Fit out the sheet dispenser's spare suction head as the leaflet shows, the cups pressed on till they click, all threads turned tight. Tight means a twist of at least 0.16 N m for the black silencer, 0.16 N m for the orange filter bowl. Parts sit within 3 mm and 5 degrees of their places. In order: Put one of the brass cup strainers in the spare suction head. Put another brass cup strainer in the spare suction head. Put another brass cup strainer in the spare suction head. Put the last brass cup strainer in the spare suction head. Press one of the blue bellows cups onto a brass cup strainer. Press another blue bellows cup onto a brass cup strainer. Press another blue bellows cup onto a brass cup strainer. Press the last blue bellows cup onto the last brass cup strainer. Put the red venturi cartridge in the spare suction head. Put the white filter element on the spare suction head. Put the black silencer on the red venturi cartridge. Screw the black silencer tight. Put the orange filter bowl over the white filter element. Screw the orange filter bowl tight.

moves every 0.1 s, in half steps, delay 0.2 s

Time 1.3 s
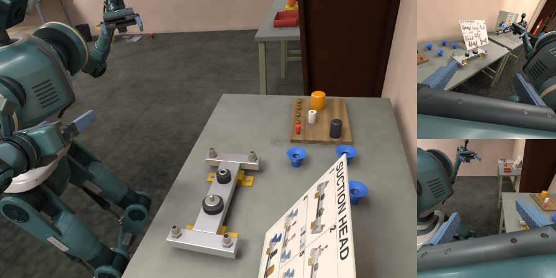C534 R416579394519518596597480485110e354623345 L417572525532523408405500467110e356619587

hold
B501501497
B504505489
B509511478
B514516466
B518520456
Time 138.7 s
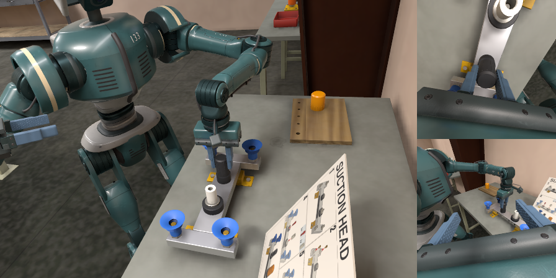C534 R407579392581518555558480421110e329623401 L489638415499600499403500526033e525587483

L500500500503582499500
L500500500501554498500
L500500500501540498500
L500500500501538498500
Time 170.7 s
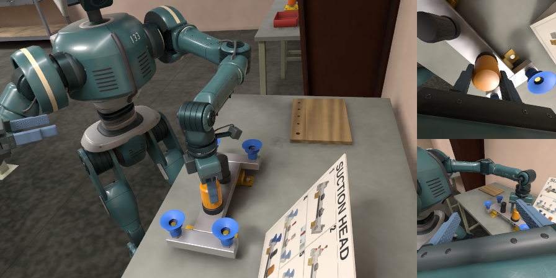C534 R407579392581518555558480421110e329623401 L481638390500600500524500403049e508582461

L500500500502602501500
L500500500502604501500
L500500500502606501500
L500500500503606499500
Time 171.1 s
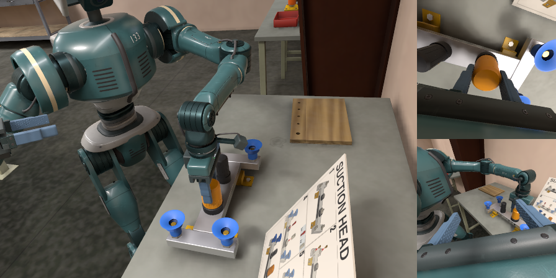C534 R407579392581518555558480421110e329623401 L481638390500600500466500406048e508582461

L500500500503604499500
L500500500503606499500
L500500500503604499500
L500500500503606499500
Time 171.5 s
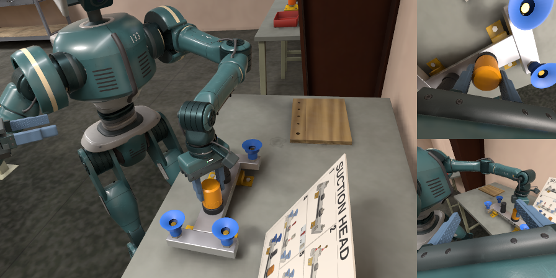C534 R407579392581518555558480421110e329623401 L481638390500600499414499449048e508581462

L500500500503606499500
L500500500503604499500
L500500500503604497500
L500500500503604497500
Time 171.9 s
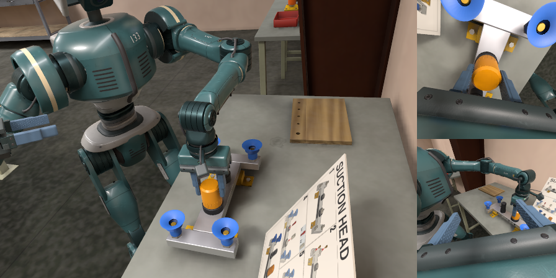C534 R407579392581518555558480421110e329623401 L481638390499600499406499534048e509580462

L498500499501604498500
L498500499501604498500
L498500499501606498500
L498500499501600498500
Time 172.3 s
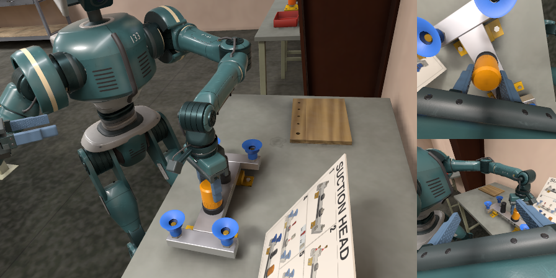C534 R407579392581518555558480421110e329623401 L481638390499600500456500590048e508580461

L498500499501578498500
L498500499501554498500
L498500499501542498500
L498500499501538498500
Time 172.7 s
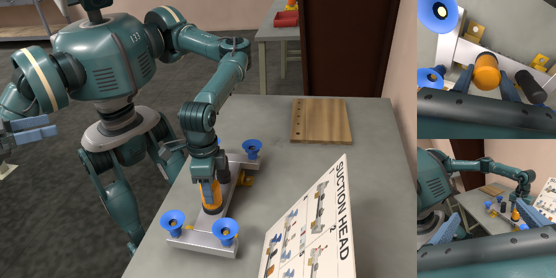C534 R407579392581518555558480421110e329623401 L481638390500600500514500599048e508579461

L498500499501538498500
L498500499501540498500
L498500499501540498500
L498500499501540498500
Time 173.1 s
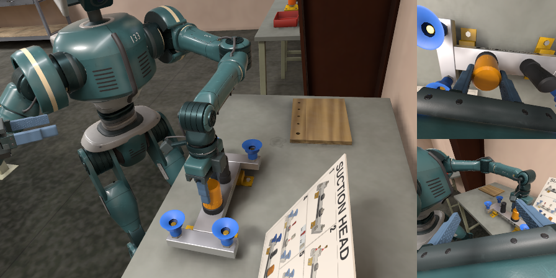C534 R407579392581518555558480421110e329623401 L481638390499600500543501590048e508579462

L500500500501540498500
L500500500501540498500
L498500499501530498500
L500500500500498500500
